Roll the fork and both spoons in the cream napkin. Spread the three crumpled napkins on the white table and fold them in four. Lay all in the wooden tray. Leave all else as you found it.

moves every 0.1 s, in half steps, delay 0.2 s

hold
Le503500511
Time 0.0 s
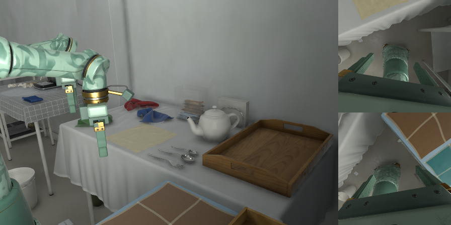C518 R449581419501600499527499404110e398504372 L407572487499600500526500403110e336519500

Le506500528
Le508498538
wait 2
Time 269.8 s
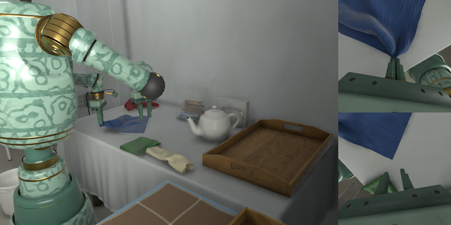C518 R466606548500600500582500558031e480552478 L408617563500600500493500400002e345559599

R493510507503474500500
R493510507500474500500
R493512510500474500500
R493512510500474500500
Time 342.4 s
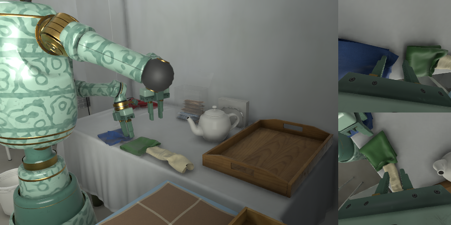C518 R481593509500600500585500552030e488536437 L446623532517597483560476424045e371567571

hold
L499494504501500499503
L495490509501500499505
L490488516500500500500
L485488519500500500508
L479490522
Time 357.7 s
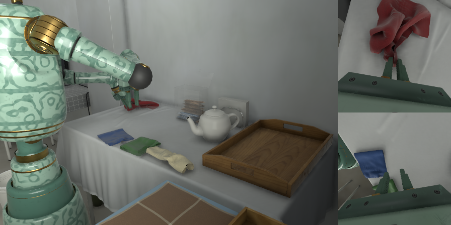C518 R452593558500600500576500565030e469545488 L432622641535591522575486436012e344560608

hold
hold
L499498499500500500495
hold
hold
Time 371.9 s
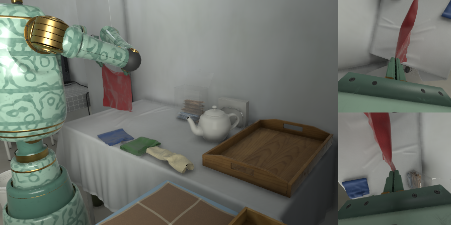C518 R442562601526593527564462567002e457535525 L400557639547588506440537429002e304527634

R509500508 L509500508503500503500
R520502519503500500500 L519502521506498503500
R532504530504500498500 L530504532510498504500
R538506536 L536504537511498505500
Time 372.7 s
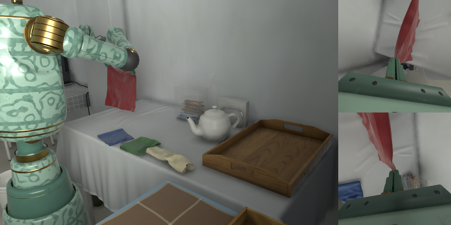C518 R449564609527592528564461567002e454535527 L408558647543589513440539430002e314528634

R487526485 L483524483
R483530481 L478530476
R477530475 L474530472499500501500
R472528471497500503500 L470530468497502503500
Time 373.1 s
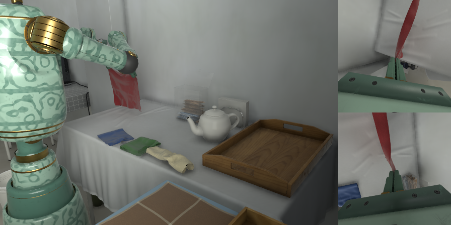C518 R449568609528591529563459566002e453538526 L407562647543589516440541431002e313530634

R467528465496500504500 L464530463496502504500
R462530461494500506500 L459532458494500506500
R462532458494500506500 L458534454494500506500
R461532460494500506500 L458536454494502506500
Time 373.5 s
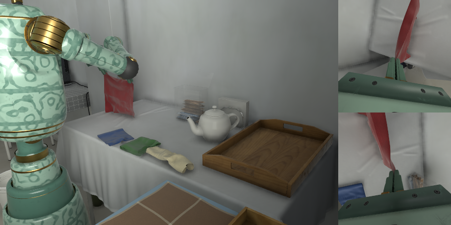C518 R444574603527592528564461567002e454543522 L401569640541590514439539431002e307532633

R459536458493500504500 L457538456496502504500
R461540457492502506500 L455542454496502504500
R461542457493500507500 L457546453
R459546456493500507500 L457550453497500503500
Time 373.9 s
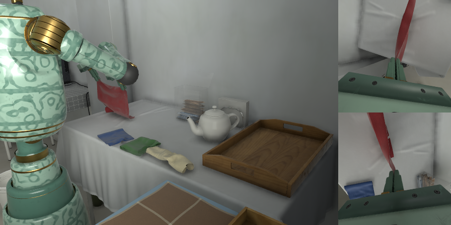C518 R435582594523594525565466568002e454548518 L392577631538592511438534430002e299533631

R459548456493500507500 L457552453497500503500
R459548458492500509500 L457554456
R459552458490500507500 L457556456
R461550460490500507500e483532478 L459554456
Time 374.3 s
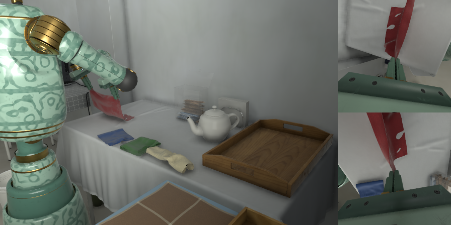C518 R427592585519596520567473569002e452554513 L382587621536593509437531429002e291536628

R461552460490500510500 L458556457
R462554461490500510500 L459560458
R467552465492500509500 L464556463
R470548468492500509500 L467554465
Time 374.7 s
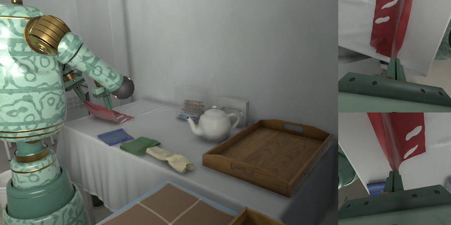C518 R418603576513598513568482571002e449560509 L373599611536593508437531429002e284538623

R475544471492500509500 L471552470
R475544474492500509500 L474552472
R478542476492500509500 L477550475
R481538479492500509500 L480546478
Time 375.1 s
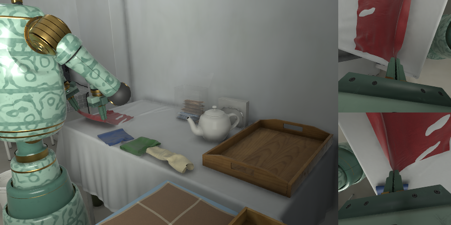C518 R412614569506600507569491572002e446565505 L366611604536593508437531429002e279542619

R485528483493500507500 L483534483
R488518489496500504500 L488522489
R494508494 L494512494
R499502499
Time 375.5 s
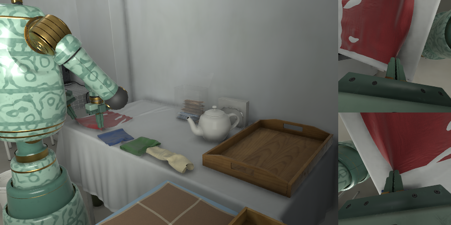C518 R408622565500600501569499572002e443568502 L362621599536593508437531429002e277545616

hold
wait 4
L503500500
hold
L500500500
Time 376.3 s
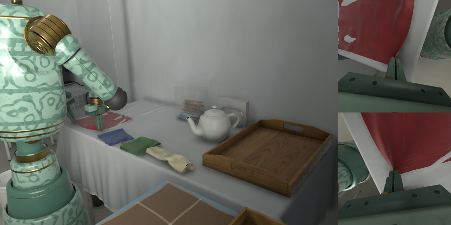C518 R407623564500600500569500572002e443569502 L361623599536593508437531429002e277546615

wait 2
R498504496 L500500500499500504500
R496508493 L499502499500500508500
R494512492 L499502499500500514500
R493510490 L497502497499500516510
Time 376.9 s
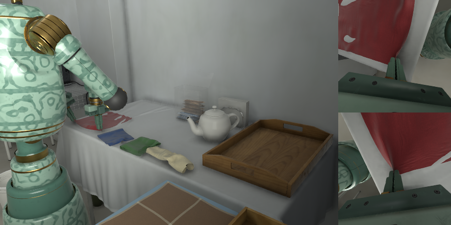C518 R406623564500600500569500572002e443569502 L361623599535593508437530429002e278546615

R496508493 L496504496498500517500
R497504497500500500510 L494502494496500518512
R499502499500500500507 L494500494495500520500
R497502497499500499505 L493502493495500520512
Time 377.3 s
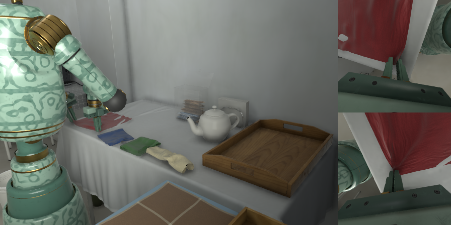C518 R405625563500600500569500572002e442570501 L361624598525597507434523429012e281548616

R496502493 L493502490495500517500
R494502492500500500508 L490500490496500516500
R491502489 L488502489496500513500
R490502490500500500509 L487502488497500511503
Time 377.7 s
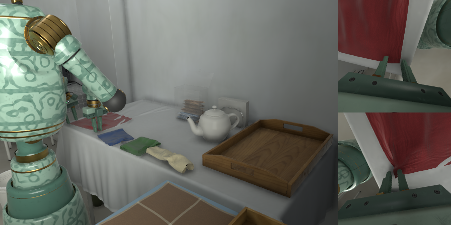C518 R405625562500600500569500572017e442570501 L359624597512599504431511428036e287551617

R488502489 L486502486497498509500
R490502490499500501508 L485502483496500507500
R494502492 L487502488497500506500
R494502494 L491500492499500504500
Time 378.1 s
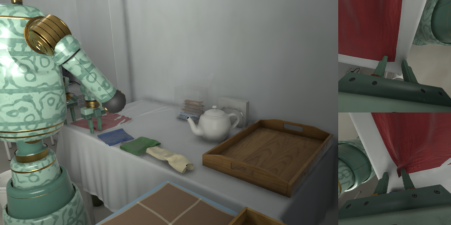C518 R403625560500600501569499572034e441570499 L356624594503600501431503428039e289552617

R496502496 L496500496
hold
hold
R499490499 L500492500
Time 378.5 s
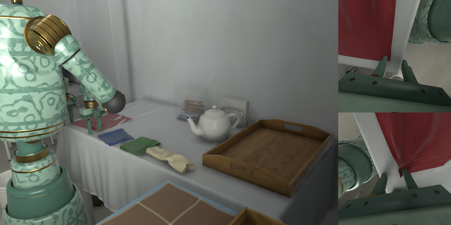C518 R402625559500600500569500572042e441571499 L354625592500600500431500428039e289552617

R499478499500500500497 L500482500
R500468500500500500500 L500474500
R503466503 L503470503
R515468517 L515470517
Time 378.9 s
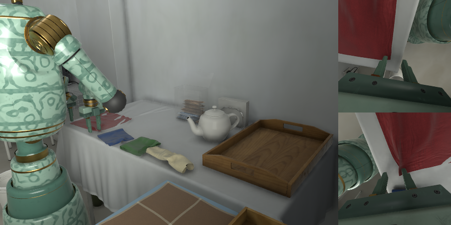C518 R402622559500600500569500572039e442570499 L354622592500600500431500428039e289551618

R526472533500500500497e506486522 L529472533500500500497
R544478556e504482531 L548476554
R555482570e504476540 L561478569
R560484574e502474544 L565480576
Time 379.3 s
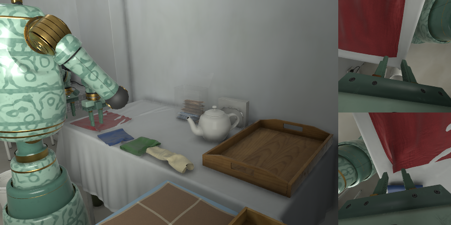C518 R406616564500600500569500572036e444567502 L359616597500600500431500428036e290549620

R558488572500500500497e498476545 L564486575
R551496565 L558494567
R547502558 L554502562500500500497
R545508554 L554508560
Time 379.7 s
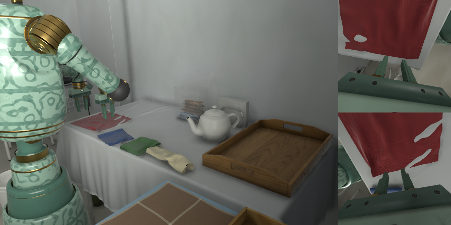C518 R418613579499600499569501572033e444562511 L373613613500600500431500428036e300548624

R544512556 L554512560
R542514554 L551514557
R541514550 L548514554
R536514543 L542516549
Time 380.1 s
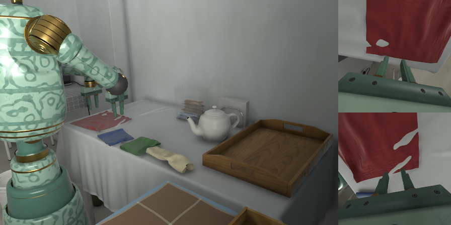C518 R428615592499600499569501572033e442558520 L384615626499600499431499428033e311549625

R531512538501500499497 L536514540501500499497
R522510526 L525510529501500499497
R515506517 L516506518
R507502507 L507504507
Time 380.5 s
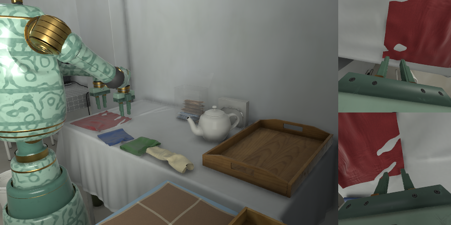C518 R435618600499600499569501572033e437553529 L393619636500600499431499428030e322550624

hold
R500500500501500499500
hold
hold
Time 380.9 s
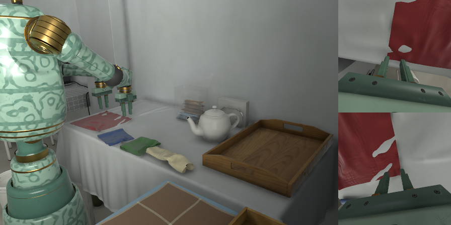C518 R436619602500600500569501572030e436551531 L394619638500600499431500428030e325550623

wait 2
R490498490
R477496478
R462496461
R451496450
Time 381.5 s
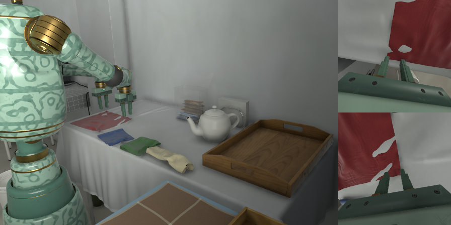C518 R436619601500600500569500572030e436552530 L394619638500600500431500428030e325550623

R442496442
R438496438
R442498442
R449498449
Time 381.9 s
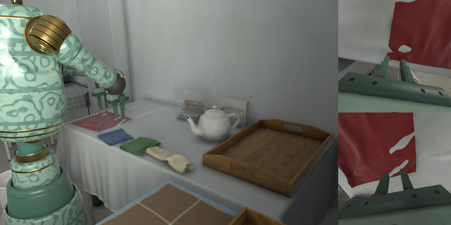C518 R426618592500600501569499572030e439559521 L394619638500600500431500428030e325550623

R455502454
R458506460
R464510465
R467514468
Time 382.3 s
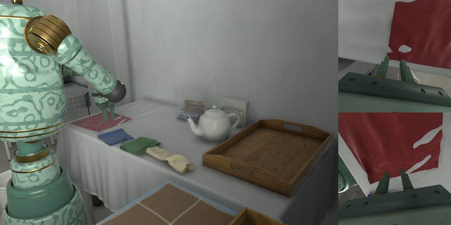C518 R415618581500600501569499572030e440564513 L394619638500600500431500428030e325550623

R474516475
R481516482
R490518490
R496520496
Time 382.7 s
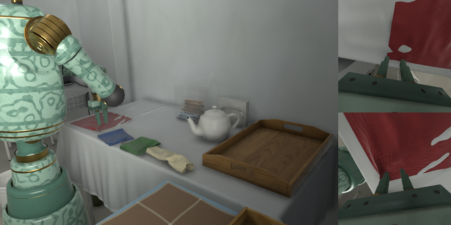C518 R408621574500600500569500572030e439567509 L394619638500600500431500428030e325550623

R497516497
R497512497
hold
R499502499
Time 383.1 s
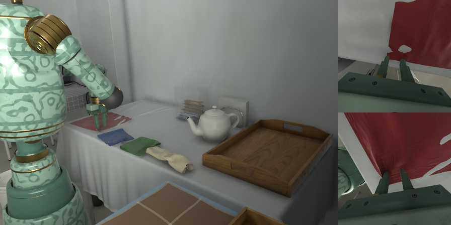C518 R406625573500600500569500572030e438569508 L394619638500600500431500428030e325550623

R496502493
R488500486
R481500479
R475500474
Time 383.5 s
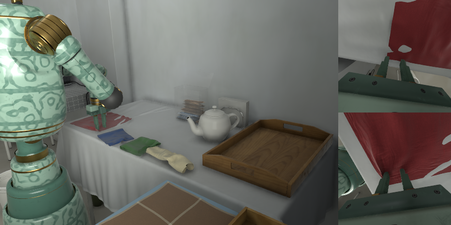C518 R406625572500600500569500572030e437569508 L394619638500600500431500428030e325550623

R471500470
R470500468
R471500470
R474500472
